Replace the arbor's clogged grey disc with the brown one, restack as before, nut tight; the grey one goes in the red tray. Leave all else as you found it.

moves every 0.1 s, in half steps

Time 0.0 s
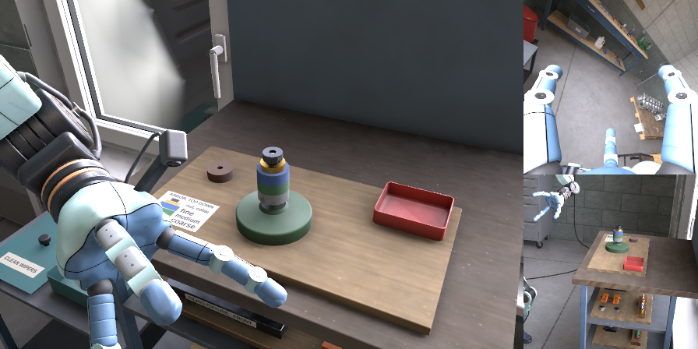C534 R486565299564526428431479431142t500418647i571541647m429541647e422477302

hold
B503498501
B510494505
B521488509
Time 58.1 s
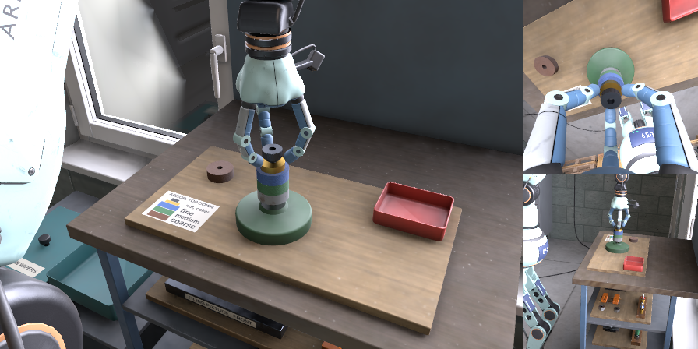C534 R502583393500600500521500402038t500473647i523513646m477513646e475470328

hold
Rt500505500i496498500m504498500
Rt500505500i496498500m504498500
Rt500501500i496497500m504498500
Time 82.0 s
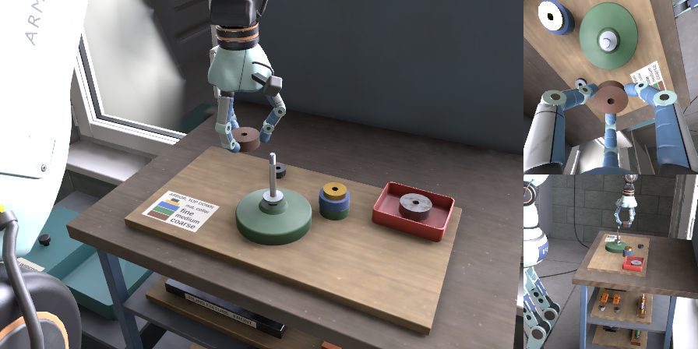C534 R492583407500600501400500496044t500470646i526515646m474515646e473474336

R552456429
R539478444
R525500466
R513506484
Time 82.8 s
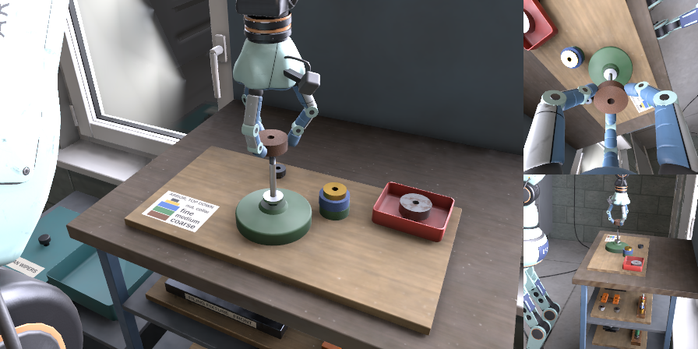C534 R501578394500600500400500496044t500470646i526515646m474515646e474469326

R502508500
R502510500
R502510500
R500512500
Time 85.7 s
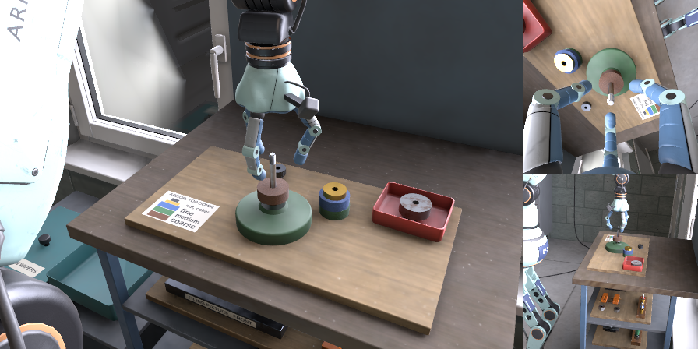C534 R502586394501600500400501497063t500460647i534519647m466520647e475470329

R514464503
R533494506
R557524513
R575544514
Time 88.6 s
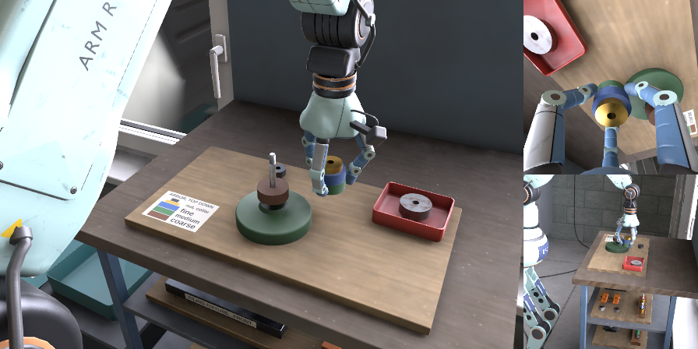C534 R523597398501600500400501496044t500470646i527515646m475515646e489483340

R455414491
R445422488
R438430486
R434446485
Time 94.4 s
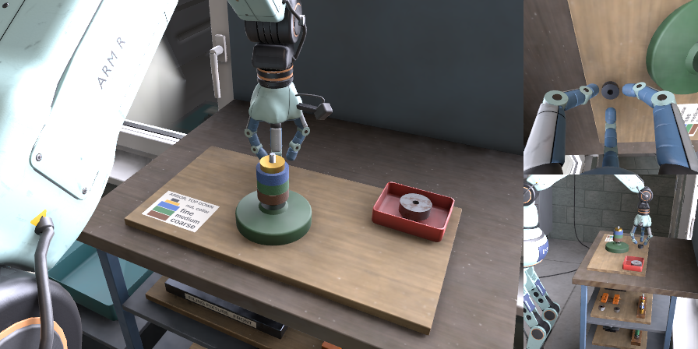C534 R504607426500600500412500452040t500472647i525514646m476514646e482498357

R500534500500502500500t500505500i496498500m504498500
R500520500t500505500i496498500m504497500
R500506500500500500500t500505500i496498500m504497500
R500500500500498500500t500499500i496498500m504497500
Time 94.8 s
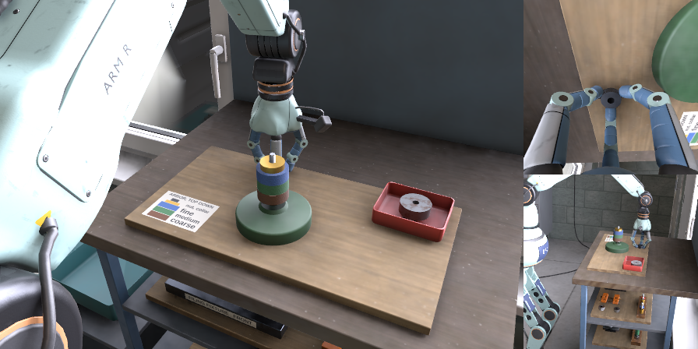C534 R504612426500600500412500453028t500479647i519511647m481511647e482500358

Rt500502499i498498499m502499499
Rt500508497i492495496m508495496
Rt500514495i486492493m514493493
R500498500t500514494i484491492m516491492
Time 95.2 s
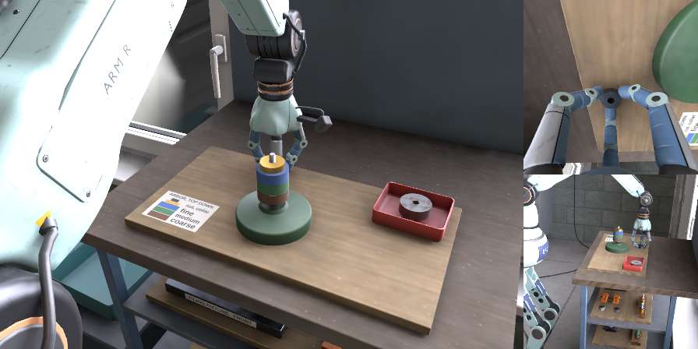C534 R504612426500600500412500452025t500480647i518511646m482510646e482500358

R500482498500496500500m516491491
R499460496500490500500
R499436485500484500500
R497418473500478500500i484491491m514490492
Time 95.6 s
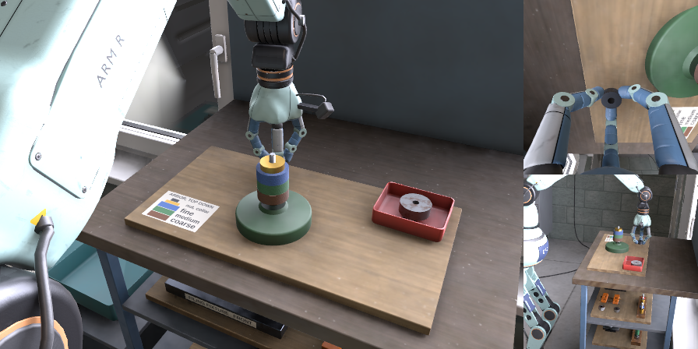C534 R504607426500600500415500448024t500481646i518510646m483511646e481495355

R496416456498476500500
R494420444498476500500
R495428432498476502500
R494438424500476502500
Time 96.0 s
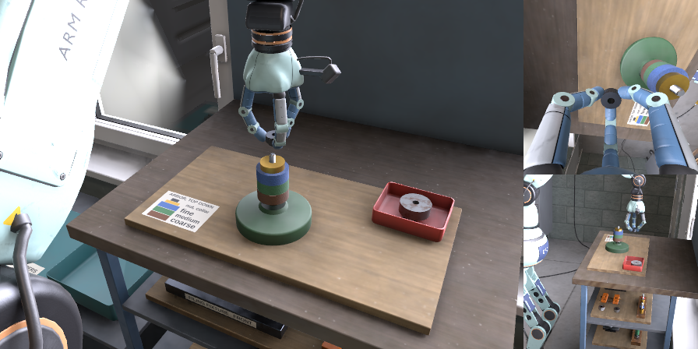C534 R503587413500600500427500431024t500480646i518511646m483510646e478480342

R493450419500476500500
R491460419498476500500
R494478434498480500500
R496494455498486500500
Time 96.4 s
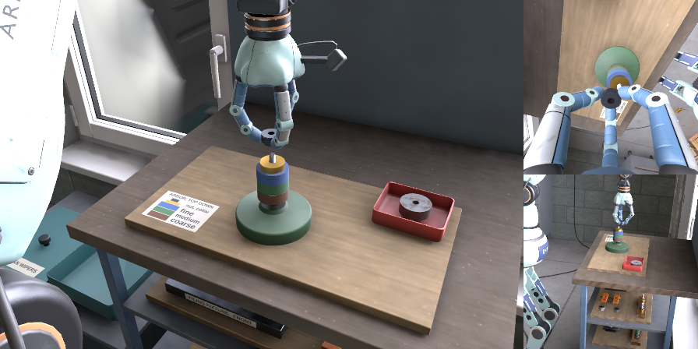C534 R502578396500600501440501420024t500480646i518511646m483510646e474469328

R498502479498492502500
hold
R500500500
hold
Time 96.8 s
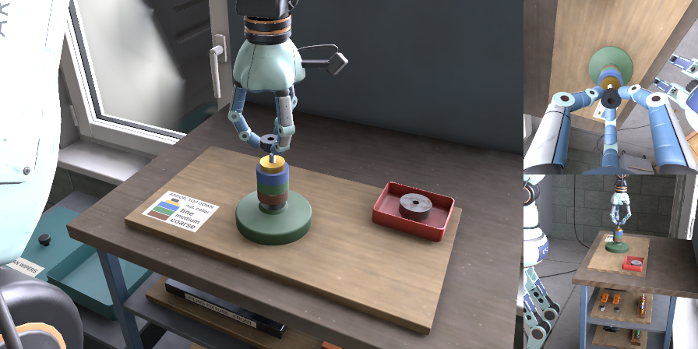C534 R501579394500600500443500418024t500480646i518511646m483510646e474468326

hold
R502502500
R504506501
R504508501
R502508500
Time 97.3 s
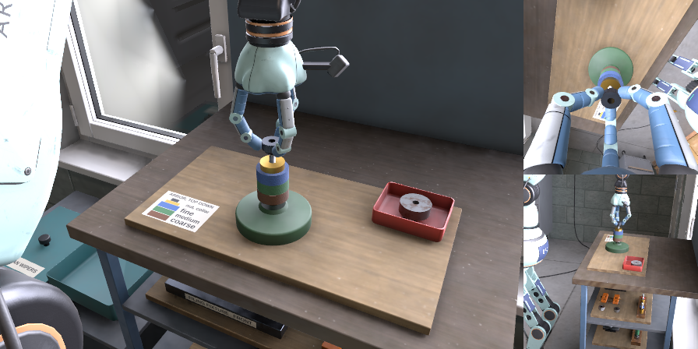C534 R502580394500600500443500418024t500480646i518511646m483510646e475469327

R500514500
R500518500
R500514500i485491492m515491492
hold
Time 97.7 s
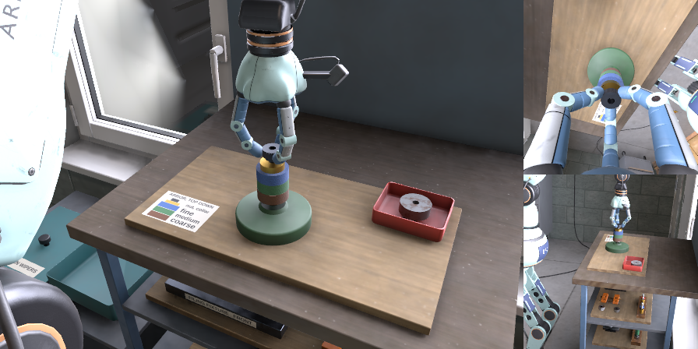C534 R502583394500600500443500418024t500480646i518511646m483510646e475470328

hold
hold
R500500500500546500500
R500500498500594500500
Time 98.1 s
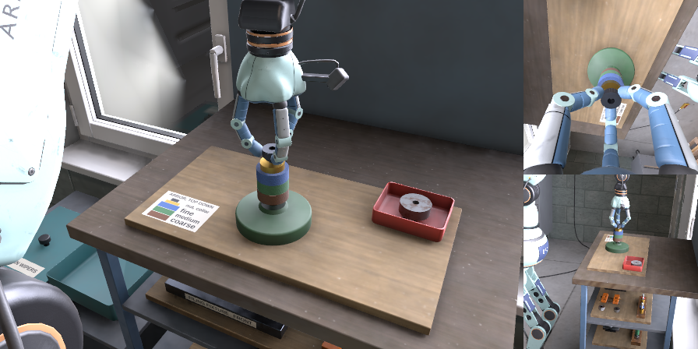C534 R502583394500600500432500427024t500480646i518510646m483510646e475470328

R500500498500608500500
R498500498500610500500
R498500498500612500500
R498500498500610500500
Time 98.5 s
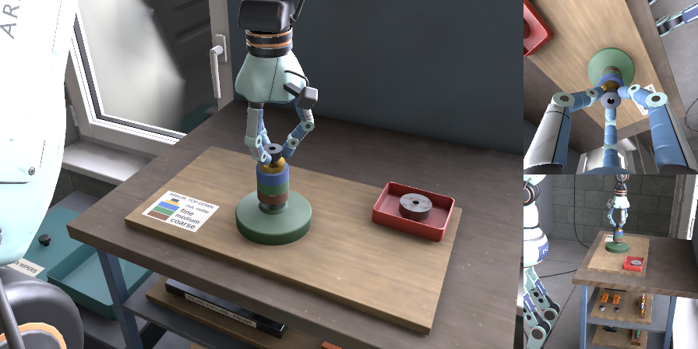C534 R502583394500600500401500511024t500480646i518510646m483510646e475470328

R498500498500610500500
R498500498500610500500
R498500498502610500500
R496500497502610500500
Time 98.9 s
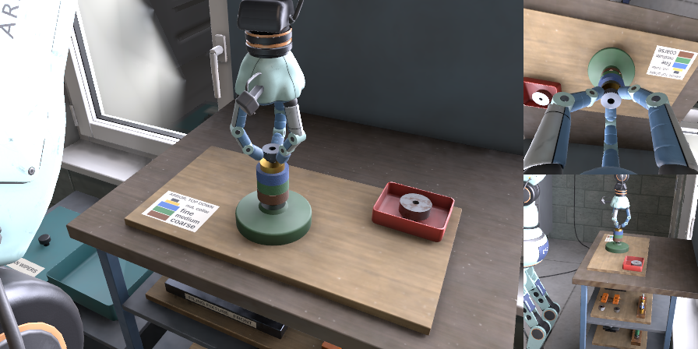C534 R502583394501600500441500581024t500480646i518510646m482510646e475470328

R496500499502610502500
R496500499500612502500
R496500499500612500500
R496500499502610500500
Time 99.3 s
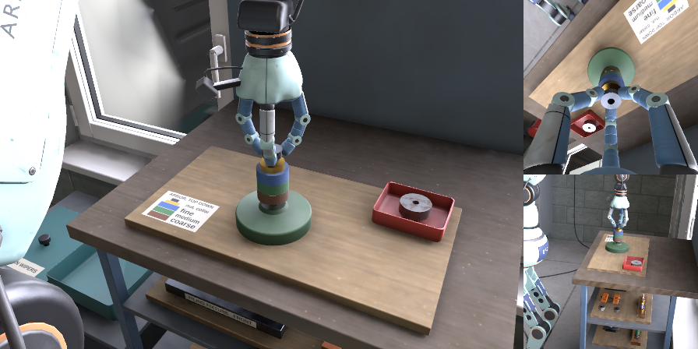C534 R502583393500600500521500598024t500481646i517511646m482510646e475470328

R496500499502610500500
R498500502502610500500
R498500502502610500500
R498500502502612500500
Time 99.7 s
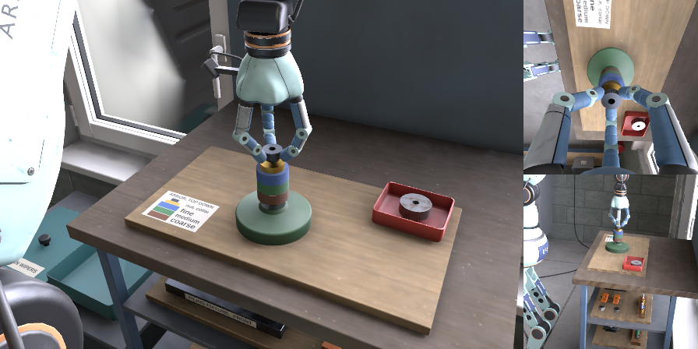C534 R502583394500600500586500550024t500481646i518511646m482511646e475470328

R498500502500610500500
R498500502500610500500
R498500502502610500500
R500500502502610500500
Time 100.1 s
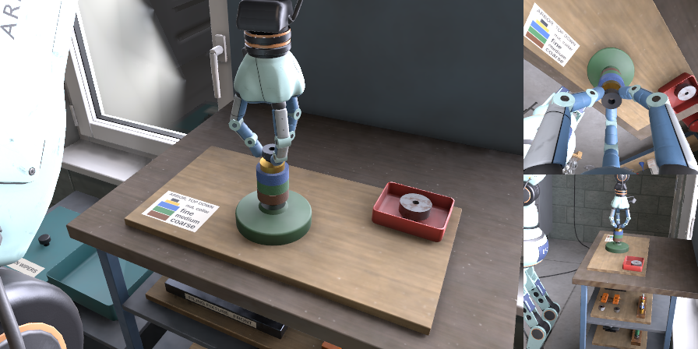C534 R501583394500600500595500470024t500481646i518511646m483511646e475470328

R500500502502610500500
R500500502502612500500
R500500500502610500500
R500500500500610500500
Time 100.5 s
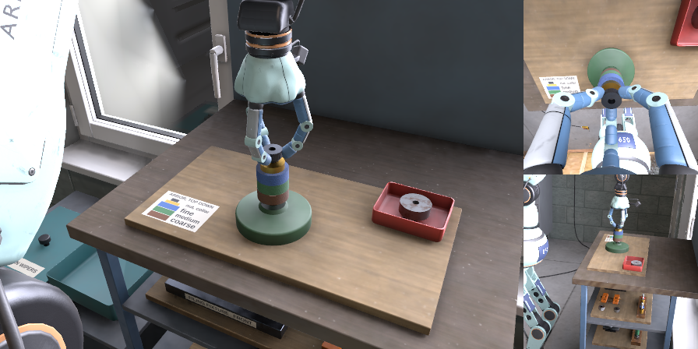C534 R502583394500600500541500409024t500481646i518511646m483511646e475470328

R500500500500610500500
R500502500500604500500t500509496i488493494m511492494
R500502500500564500500t500503499i496498499m504497499
R500500500500524500500t500499500i501501500m499501500
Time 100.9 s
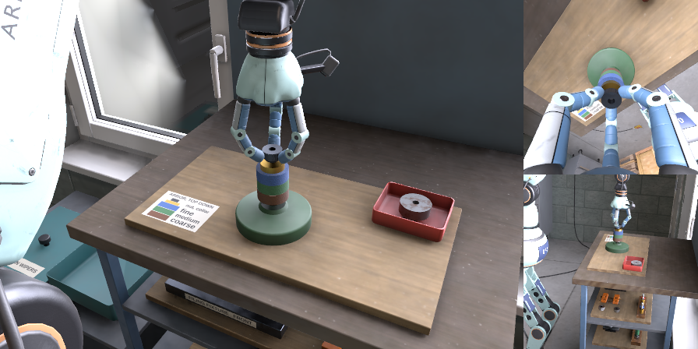C534 R502583394500600500482500402026t500480646i519511646m483511646e475470329

Rt500497500i502502500m497502500
Rt500495500i503502500m496502500
Ri503502500
Rt500497500i502501500m497501500
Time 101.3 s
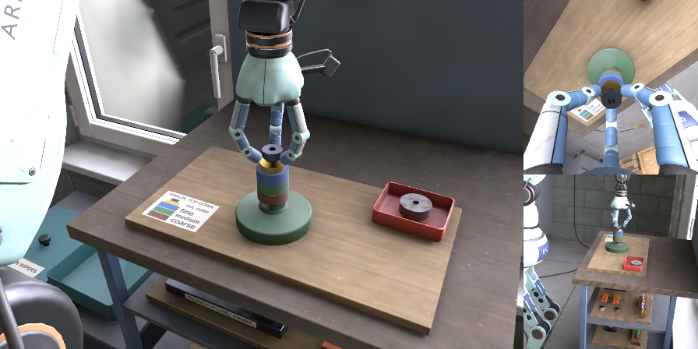C534 R502583394500600500481500402034t500475646i522513646m479513646e475470328

R500500500500492500500t500498500
R500500500500454500500m498500500
R500500500500412500500
R500500500500394500500
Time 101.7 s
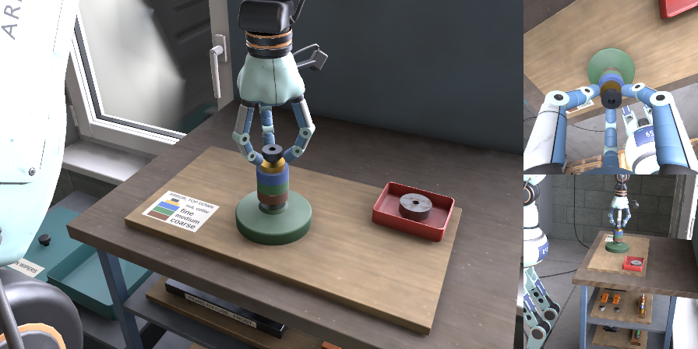C534 R502583394500600500526500403037t500474646i523513646m477514646e475470328

R500500500500388500500
R500500500500390500500
R500500500500390500500
R500500500498390500500
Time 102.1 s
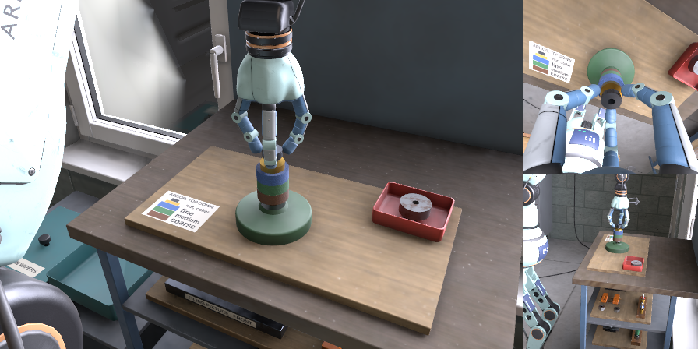C534 R502583394500600500584500445037t500474646i523513646m477514646e475470328

R500500500498388500500
R500500500500390500500
R500500498500390500500
R500500498500388500500
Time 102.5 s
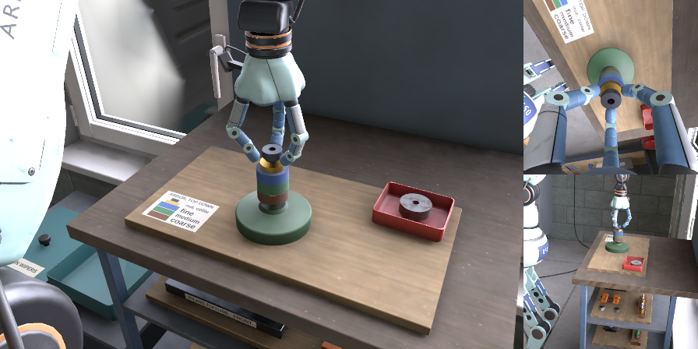C534 R502583394500600500593500536037t500474646i523513646m477514646e475470328

R500500500500390500500
R500500502498390500500
R500498500498390500500
R500500500500390500500
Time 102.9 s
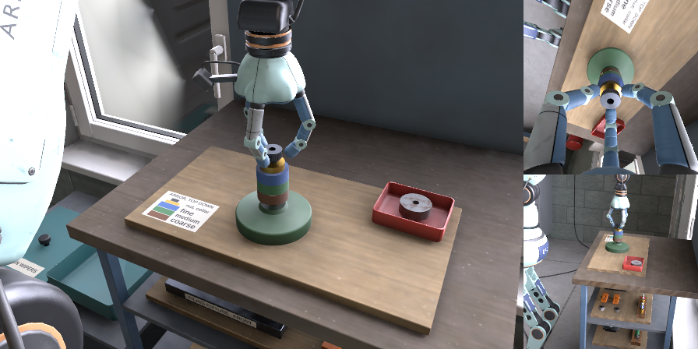C534 R502583394500600500537500593037t500474646i523513646m477514646e475470328

R500500500500390500500
R500500500498388500500
R500500500498388500500
R500500500500390500500
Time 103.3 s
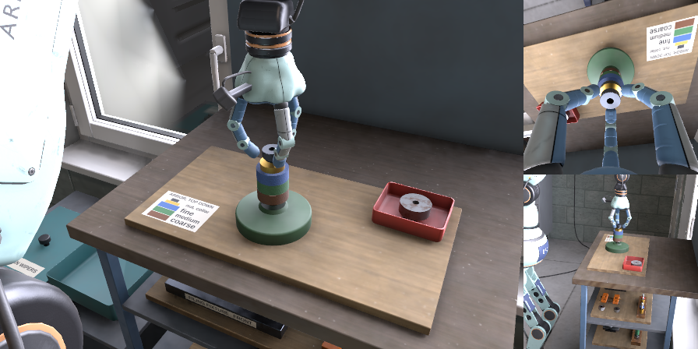C534 R502583394500600500455500589037t500474646i523513646m477514646e475470328

R500500500500390500500
R500500500498390500500
R498500500498390500500
R498500500500390500500
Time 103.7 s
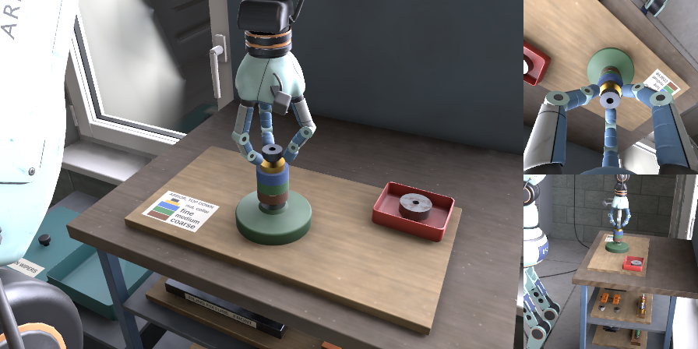C534 R501583394500600500403500526037t500474646i523513646m477514646e475470328

R500500500500390500500t500505500i496498500m504498500
R500498500500390500500
R500500500500398500500t500505500i496498500m504498500
R500500498500436500500t500499500i496498500m504498500
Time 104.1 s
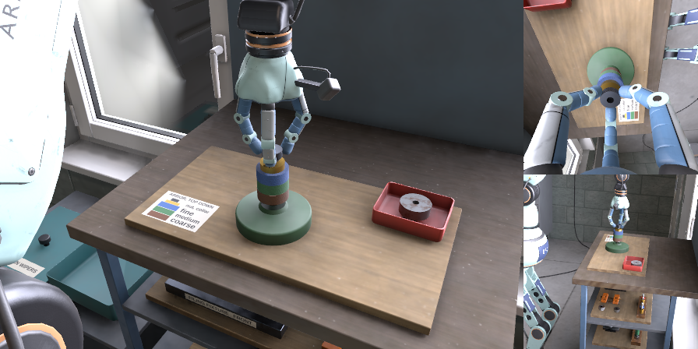C534 R502583394500600500412500452029t500477647i519511646m481512646e475470328

R500500500500478500500t500499500i496498500m504497500
Ri501500500m504497500
R500500500t500504498i497497498m503498498
R500500500500508498500t500509497i490494495m508495495
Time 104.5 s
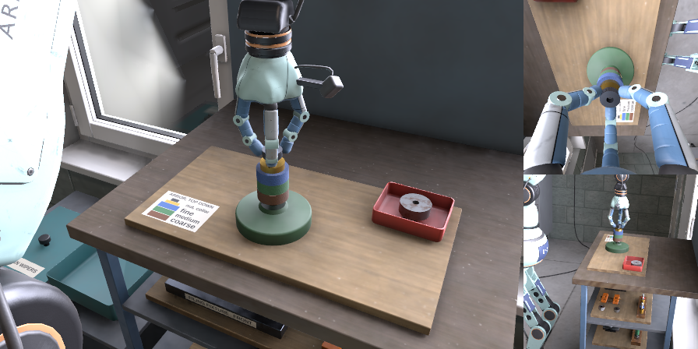C534 R501583394500600500414500449027t500477646i518511646m483510646e475470328

R500500500500546500500t500510496i488493494m511494494
R500500500500588500500
R500500500500608500500
R500500500500610500500t500510496i487493494m511492494
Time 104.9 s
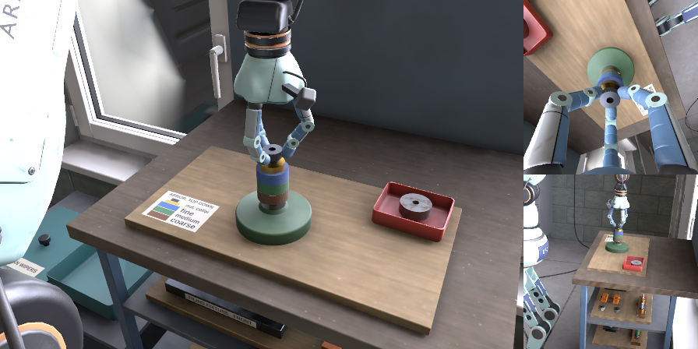C534 R501583394500600500401500511025t500478646i517510646m484510646e475470328

R500500498502610500500t500511495i486492493m513491493
R500498498502610500500t500513495i484491492m514491492
R500498498500610500500i485491492m515491492
R500500498500612500500
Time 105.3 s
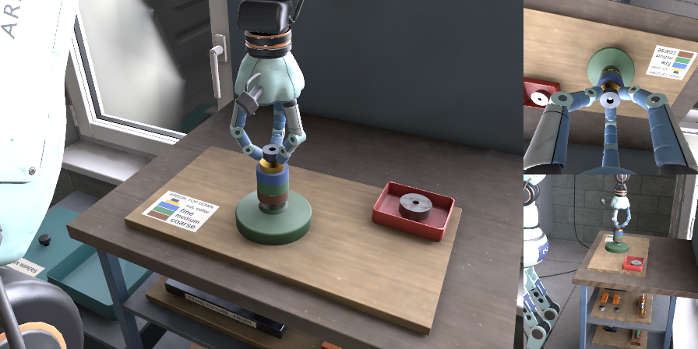C534 R502583394500600500433500574024t500479646i516511646m483510646e475470328

R498500498502610500500t500512495
R498498498502610500500
R498498498500612502500
R498500498500612502500
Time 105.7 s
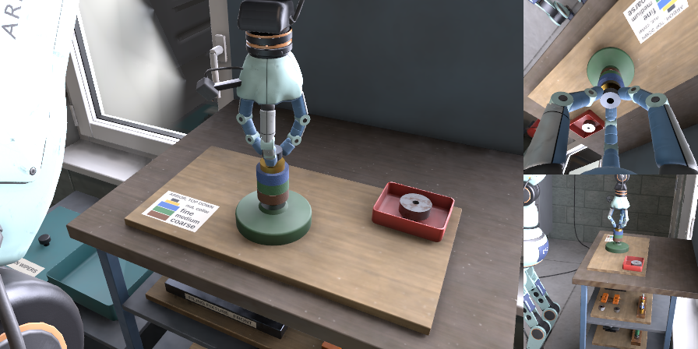C534 R502583394500600500521500598024t500479646i516511646m483510646e475470328

R498500498502610500500
R498500498502610500500
R496500499500612500500
R498498500500610500500
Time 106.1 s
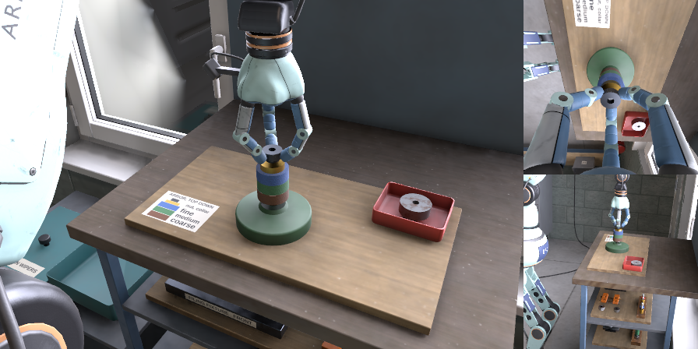C534 R502583394500600500587500550024t500479646i516511646m483511646e475470328

R498500500502610500500
R496500499502610500500
R498498500500610500500
R498500500500612500500
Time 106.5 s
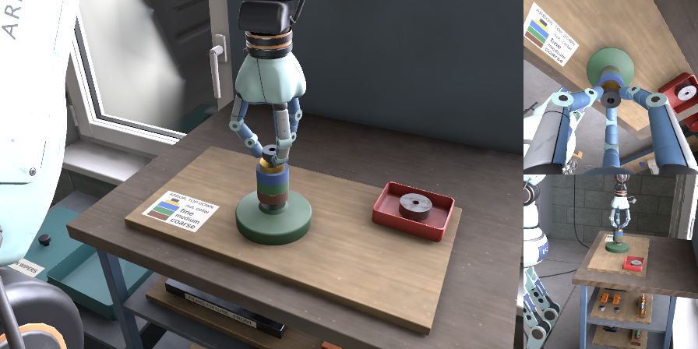C534 R502583394500600499595500469024t500480646i517511646m484511646e475470328

R498500500502610500500
R498498500502610500500
R498500502500610500500
R498500502500610500500
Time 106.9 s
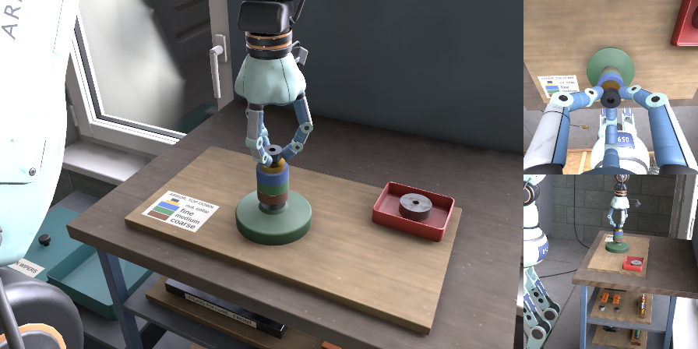C534 R502583394500600500551500414024t500480646i517511646m484511646e475470328

R498498500502612500500
R498500500502602500500t500508496i488493494m511492494
R500500502500564500500t500503499i496498499m504497499
R500498502500526500500t500499500i501501500m499501500
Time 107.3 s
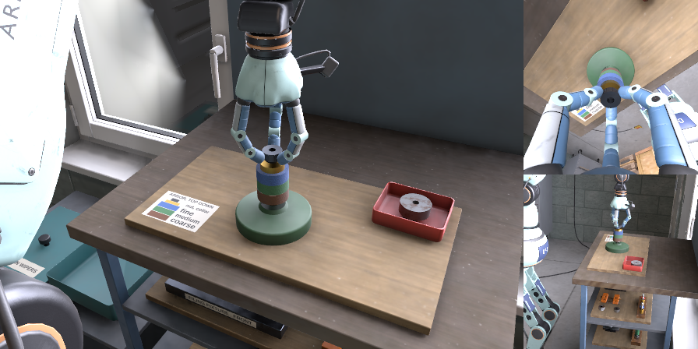C534 R502583394500600500484500401025t500479646i518511646m484511646e475470328

Rt500497500i502502500m497502500
R500500500t500496500i503502500m496502500
hold
Rt500499500m497501500
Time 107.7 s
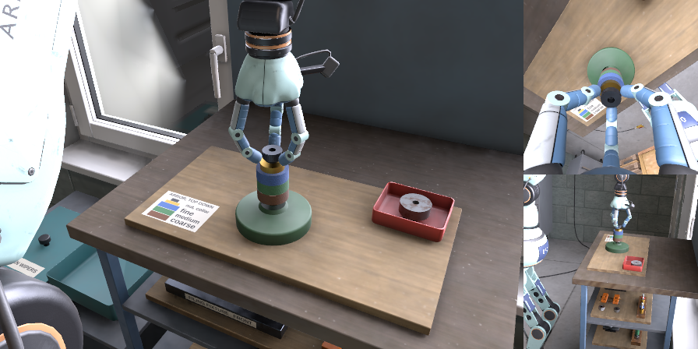C534 R501583394500600500482500402034t500474646i521513647m480513646e475470328

R500500500500492500500t500499500i502501500m497500500
R500500500500454500500
R500500500498412500500t500499500i501500500m498500500
R500500500498392500500
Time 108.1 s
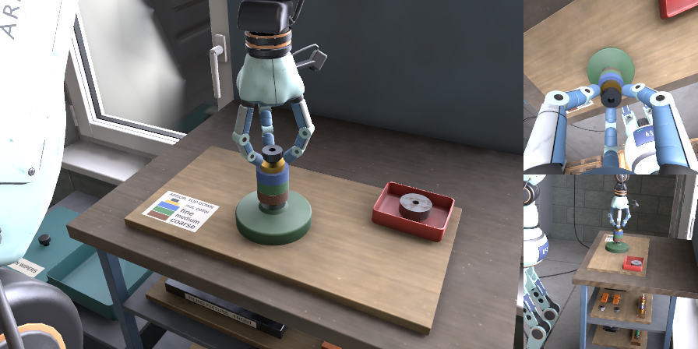C534 R502583394500600500526500403037t500474646i523514647m477513646e475470328

R500500500500390500500
R500500500500390500500
R500500500500388500500
R500500500500390500500
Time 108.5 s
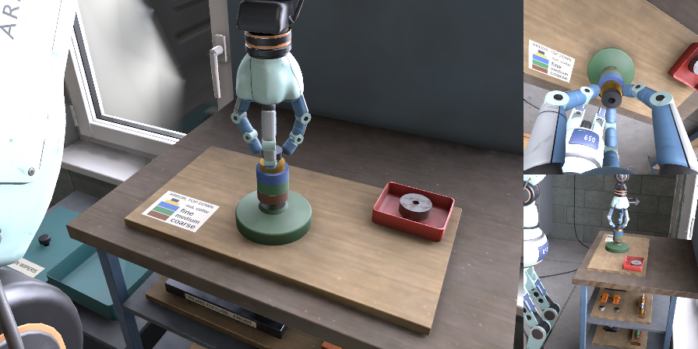C534 R501583394500600500589500455037t500474646i523514647m477513646e475470328

R500500500500390500500
R500500500498390500500
R500500500498390500500
R500500500500390500500
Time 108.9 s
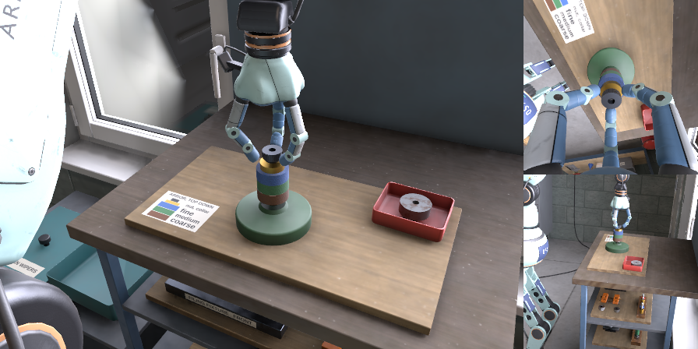C534 R501583394500600500593500536037t500474646i523514647m477513646e475470328

R500500500500390500500
R500500500498390500500
R500500500498390500500
R500500500500390500500
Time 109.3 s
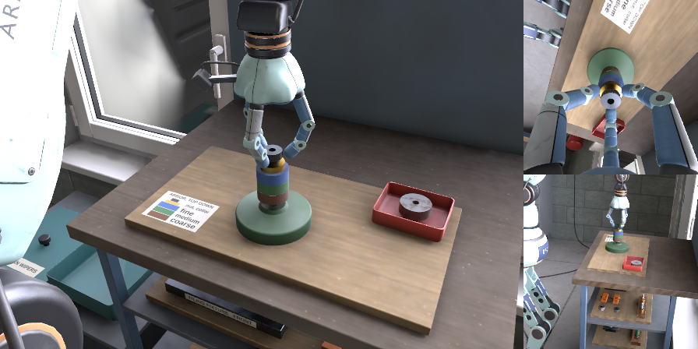C534 R501583394500600500536500593037t500474646i523514647m477513646e475470328

R500500500500390500500
R500500500498390500500
R500500500498390500500
R500500500500390500500
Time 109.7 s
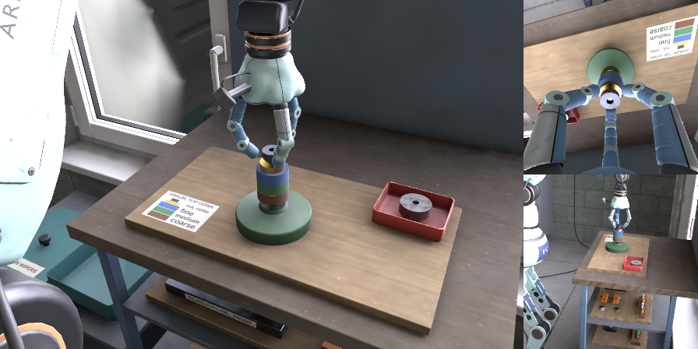C534 R501583394500600500455500589037t500474646i523514647m477513646e475470328

R500500500500390500500
R500500500498390500500
R500500500498390500500t500504500i495497500m504498500
R500500500500388500500
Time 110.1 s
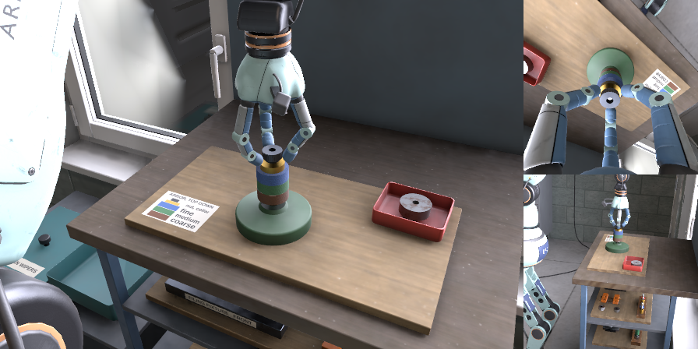C534 R501583394500600500403500526033t500476646i521512647m479513646e475470328

R500500500500396500500t500504500m504498500
R500500500500438500500i495497499m504497500
R500500500500480500500t500499500i495497500m504497500
Ri500499500m501499500
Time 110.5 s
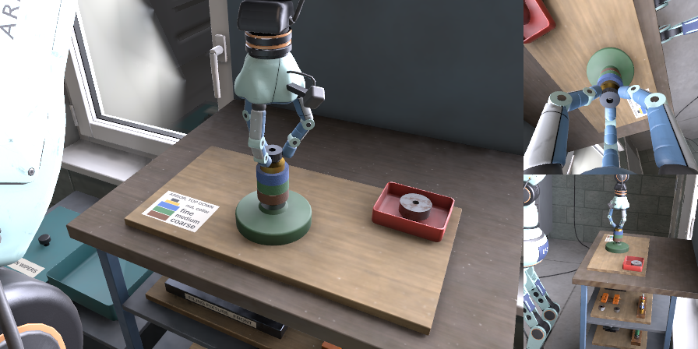C534 R501583394500600500401500488028t500476647i517511647m482510647e475470328

Rt500506498i494496497m505497497
R500502500500508500500t500511496i488492493m512494494
R500500500500546500500t500514494i483490490m516491491
R500500500500588500500t500509497i489493494m511494495
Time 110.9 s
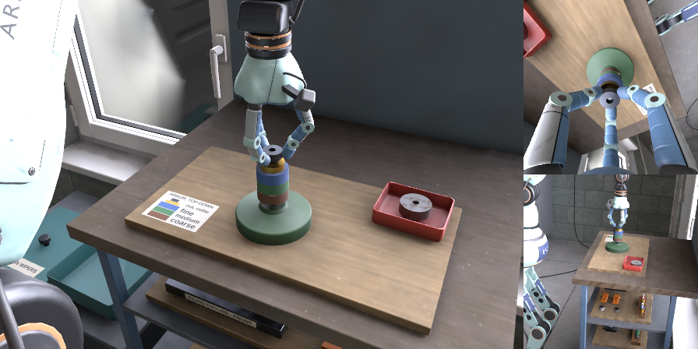C534 R501583394500600500401500511025t500478646i517510646m483511646e475470328

R500500500500606500500m510493495
R500500500500610500500t500510496i487493493m511492494
R500500500500612500500t500511496i485492493m513491493
R500500498502612500500t500512495i484492492m515490492
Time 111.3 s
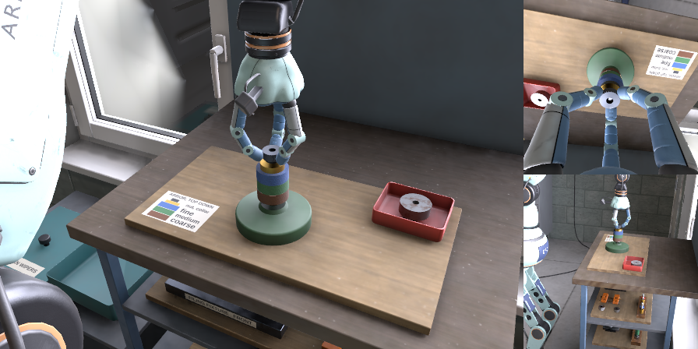C534 R501583394500600500434500575025t500478646i516510646m483511646e475470329

R500500498502610500500
R500500498500610500500m515489492
R500500498500610500500
R498500498502610500500
